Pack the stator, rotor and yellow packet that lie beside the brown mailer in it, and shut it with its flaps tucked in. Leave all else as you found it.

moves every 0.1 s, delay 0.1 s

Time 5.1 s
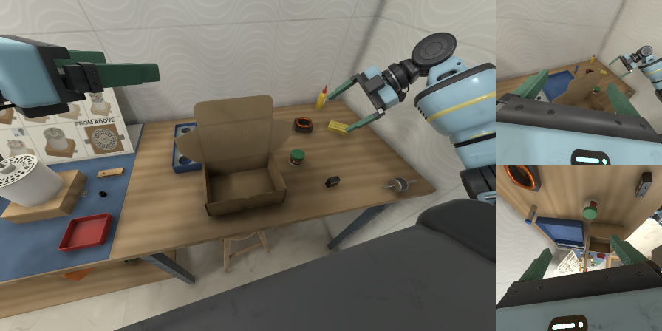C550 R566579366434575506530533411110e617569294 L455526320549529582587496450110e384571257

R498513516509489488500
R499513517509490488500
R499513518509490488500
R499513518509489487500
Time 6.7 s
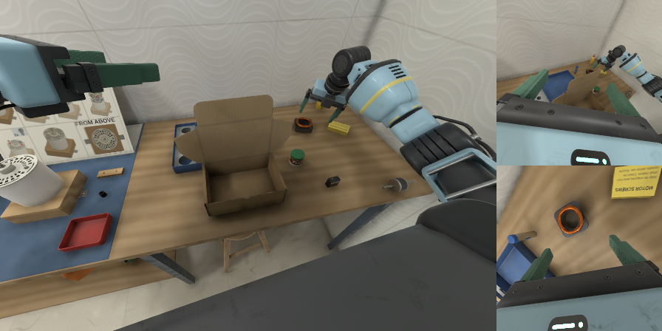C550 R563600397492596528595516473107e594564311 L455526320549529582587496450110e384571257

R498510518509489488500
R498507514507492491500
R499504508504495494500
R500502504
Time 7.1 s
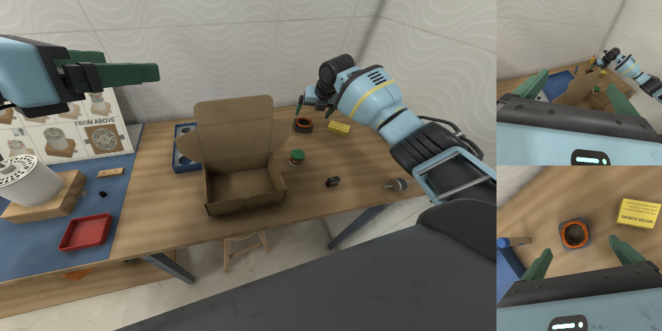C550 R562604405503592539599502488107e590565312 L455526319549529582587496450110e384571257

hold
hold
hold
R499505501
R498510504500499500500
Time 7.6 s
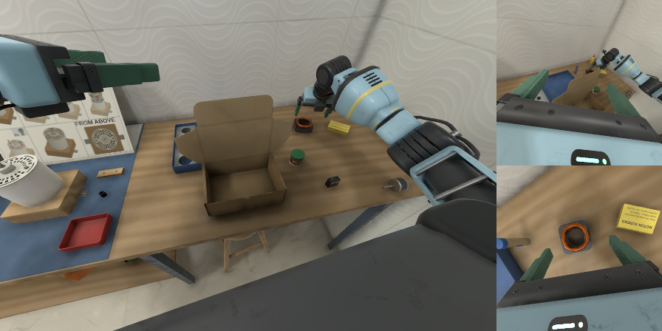C550 R562605406504591540600500490107e589565312 L455526319549529582587496450110e384571257

R496519508500498500497
R495525511500499500493
R497526511500499500500
R499523509501499500494
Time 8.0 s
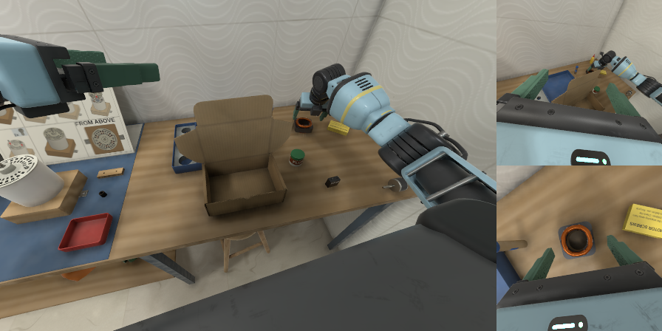C550 R561614409503592540600500492100e582567314 L455526319549529582587496450110e384571257

R500520507
R500518505
R500513504
R500508502
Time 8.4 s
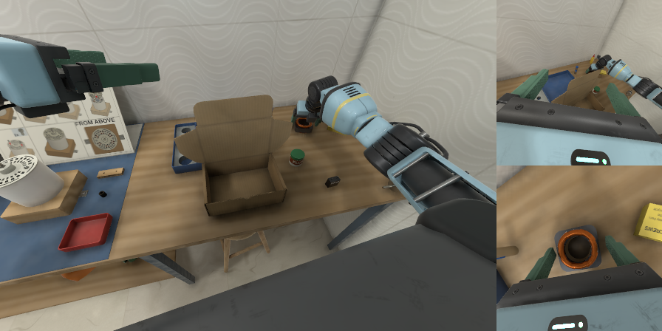C550 R561622412503591541600500493094e577568315 L455526319549529582587496450110e384571257

R500503501
R500501500500500500497
R500500500500500500497
R500500500500500500460
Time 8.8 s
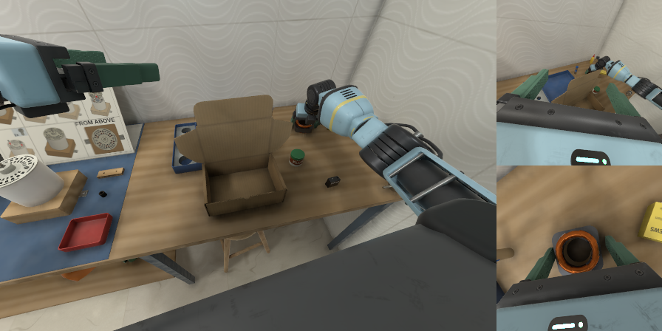C550 R560624413503591541600500493091e576568315 L455526319549529582587496450110e384571257

R500500500500500500460
R501500500500500500460
R501500500500500500490
R501500500500500500490
R501500500500500500490
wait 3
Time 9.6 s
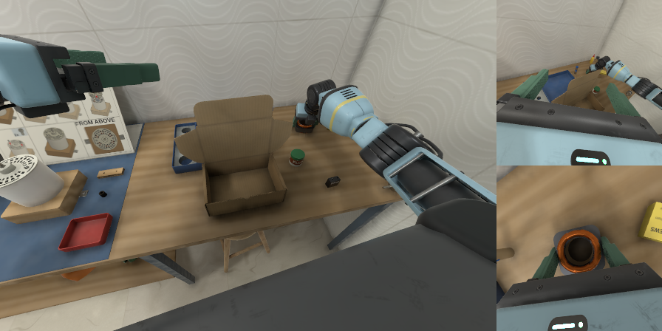C550 R561624412503591541600500493076e577568315 L455526319549529582587496450110e384571257

hold
R500494500
R500487499
R498472494500499500500
R497462486499497500500e528492496
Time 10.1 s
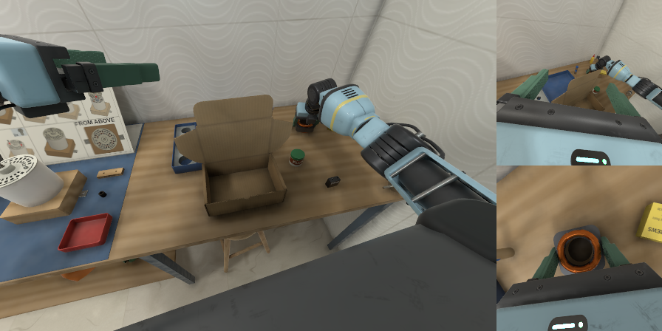C550 R561621412503591540600500493076e580567314 L455526319549529582587496450110e384570257

R497464474499496500500e537496491
R497475463499496500500e540504486
R496483456499496500500e540506482
R496487451499497500500e539505480
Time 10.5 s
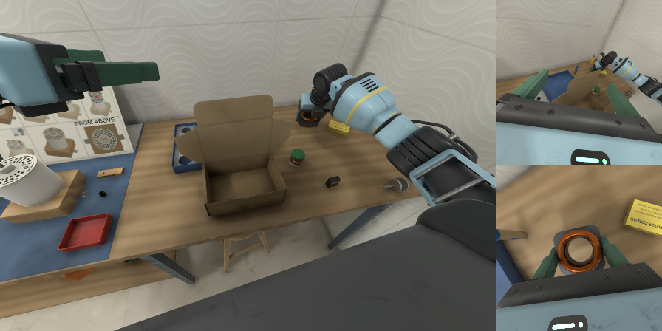C550 R560609402502592540600499497076e592567310 L455526319549529582587496450110e384570257

R495487448499497500500e537502479
R494488446498496500500
R494489445499496499500
R494490446499496499500
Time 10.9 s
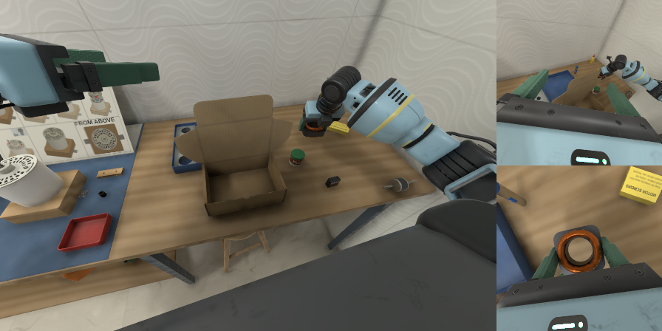C550 R557604377500592538600499503076e611568299 L455526319549529582586496450110e384570257

R492491446499495500500
R489491447499493500500
R483490449499490499500
R475489453500486499500e505495497
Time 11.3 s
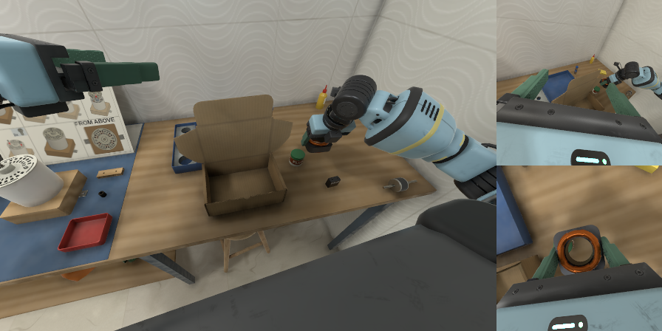C550 R554601357498593538599498510076e618568294 L455526319549529582587496450110e384570257

R465489461501484499500e495501505
R456491469501485500500e481507515
R449493476500487501500e470511521
R446495481500489501500e462512524
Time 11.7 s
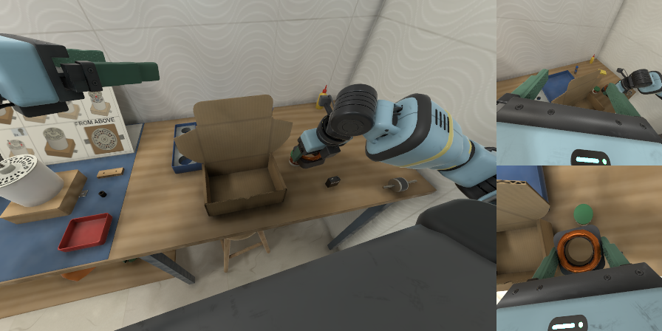C550 R538597339491592537594496533076e612569298 L455526319549529582587496450110e384570257

R446496485501490501500e458512523
R446498487501491501500e456511521
R446500488500492502500e455509519
R446501488500492502500e454508516
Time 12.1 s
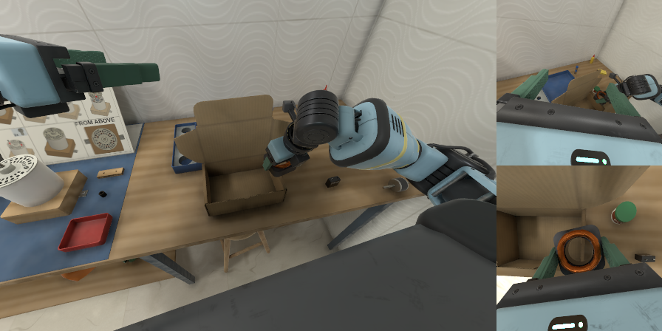C550 R514597333484592536589497546076e593574307 L455526320549529582587496450110e384571257

R447503488500492502500e454508512
R447504489500492502500e455506509
R455506491500493501500e462504505
R469504494500495501500e475502503
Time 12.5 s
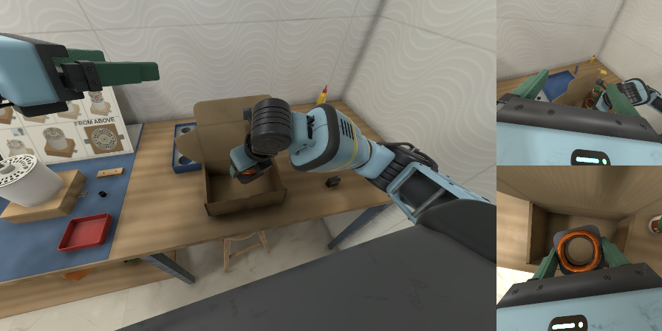C550 R494598329479592534584499555076e578577311 L455526319549529582587496450110e384570257

R484501497
R495500498
hold
hold
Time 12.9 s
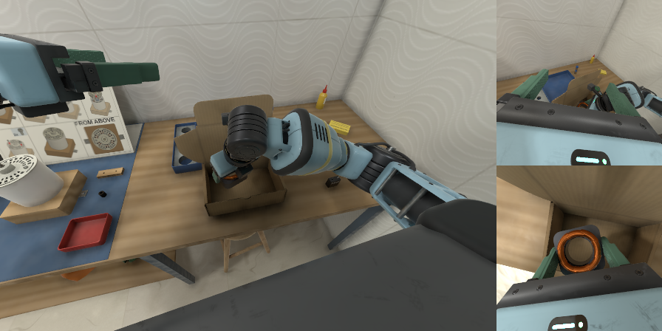C550 R485600328477592533581500558076e571578312 L455526319549529582587496450110e384570257

hold
R499502500
R498507500
R498516501
R498523502
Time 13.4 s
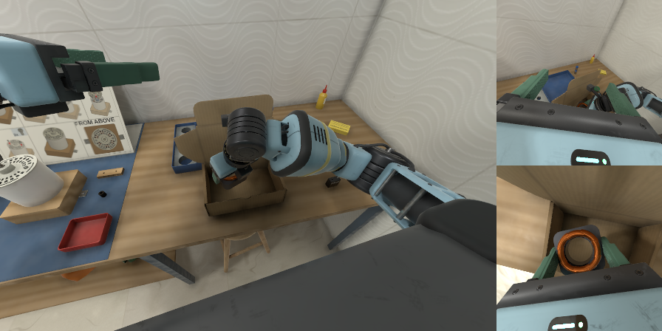C550 R485603328476592533581500558076e571579311 L455526319549529582587496450110e384570257

R499527503
R500526504
R500524503
R500520503501500500500
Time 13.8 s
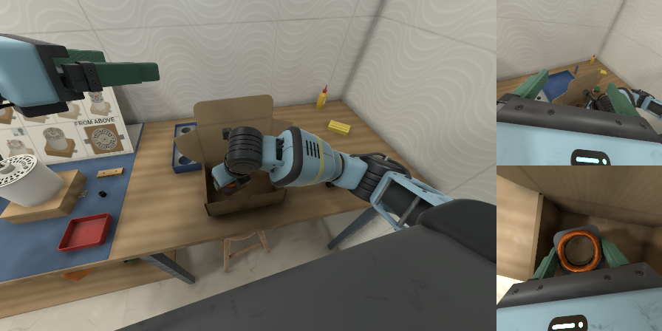C550 R484613329476592533581500558076e572584309 L455526319549529582587496450110e384570257

R500515501
R500511500
R501506499
R500504500500500500511
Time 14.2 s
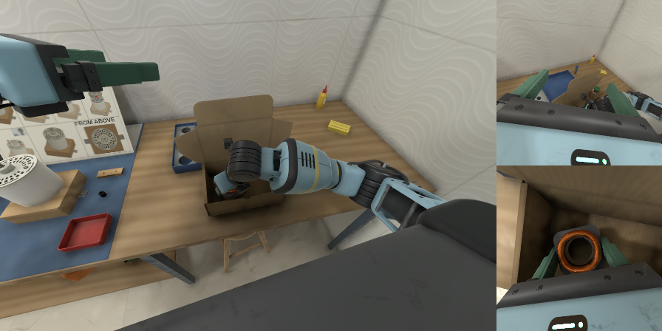C550 R484622330477591533581500558076e573587306 L455526319549529582587496450110e384570257

R500501500
hold
hold
hold
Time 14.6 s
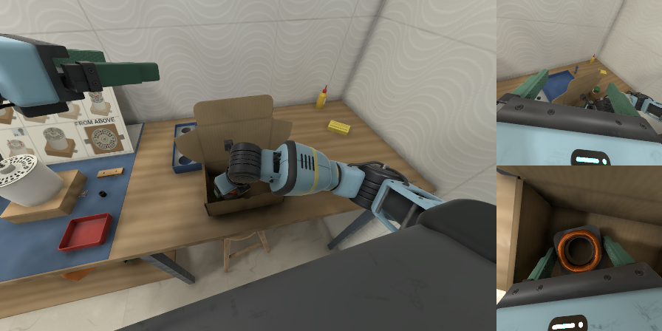C550 R484622330476591533581500558087e573587306 L455526319549529582587496450110e384570257

hold
R500495500
R500487500e500492505
R499475500e498487508
R500465500e495484510
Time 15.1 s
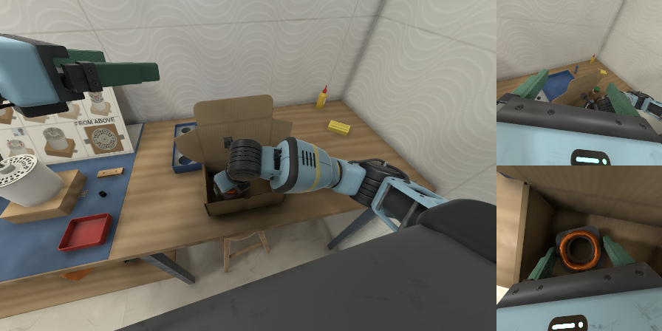C550 R484618330476591533581500559087e573586307 L455526319549529582587496450110e384570257

R502457499499499498500
R507457499498497495500
R522463500496496490500e503467514
R538472500495495485500e518455514
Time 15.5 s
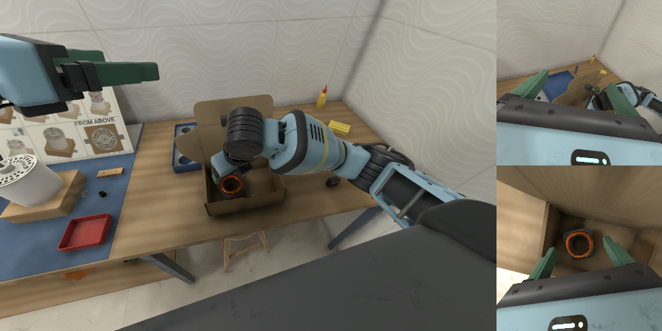C550 R488599330482594530579495561087e572574314 L455526319549529582587496450110e385570258

R550482501494494484500e531451510
R556490501494493485497e538453504
R558496502493492485500e540460498
R558499503492492485496e536468494
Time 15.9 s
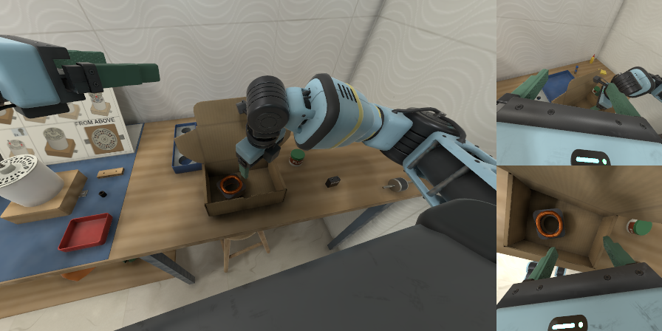C550 R508594330500597523571484569084e582559316 L455526319549529582587496450110e384571257

R557502503491491486500e536473490
R557504503490490487500e533479488
R556503503490489488500e531487486
R556505502490489488496e530492485
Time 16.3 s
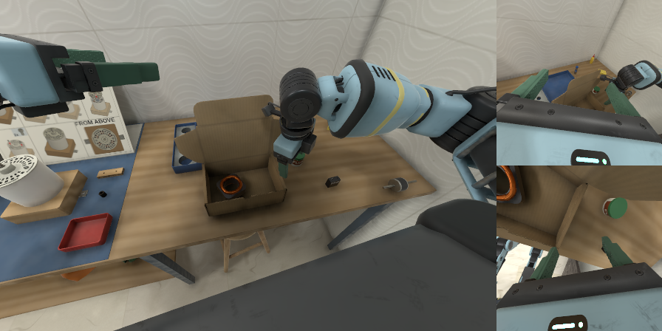C550 R536595331519598509554482582082e601546310 L455526319549529582587496450110e384570257

R556504503491488489500e529493483
R556504503491487490500e528497482
R555504502490487491500e529499480
R555505501489487492496e526500480
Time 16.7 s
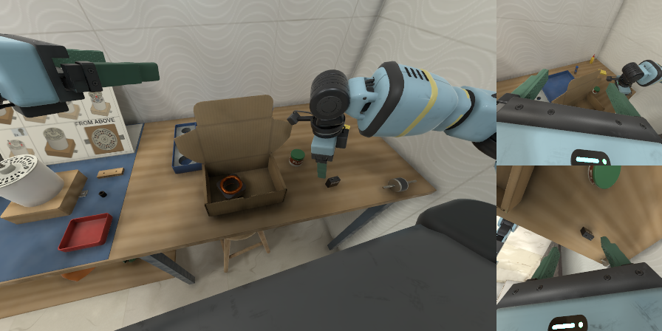C550 R557597332531595501538486592078e611544304 L455526319549529582587496450110e384570257

R555503502490486494500e528499476
R555505501490486496500e526500475
R554505500489486498500
R553505500489485499500
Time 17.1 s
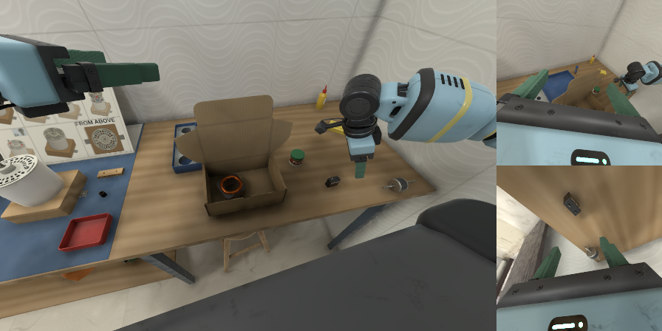C550 R580599333539592494518499598074e622544294 L455526320549529582587496450110e384571257

R553505500489485501500
R553505500489485503500
R553505499489485504500
R550505498490486503500
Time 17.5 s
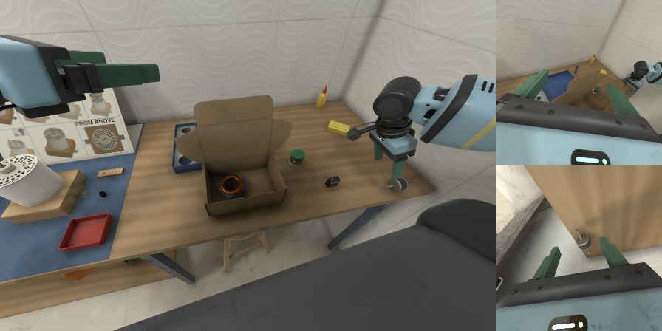C550 R603601333538591486495517598074e632545282 L455526320549529582587496450110e384571257

R538504499493490503500
R523503500496494502500
R510501500
hold
